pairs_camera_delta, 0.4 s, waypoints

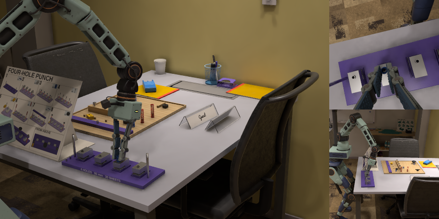R -152 149 1625, -13 99 9, -84 -16 51, 14. Base. Camera 762, -2 -94 -34

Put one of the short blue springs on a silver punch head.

position x=+0 y=+1 z=+0 grip=+13 | base forward=+0 left=+0 turn_left=+0.0
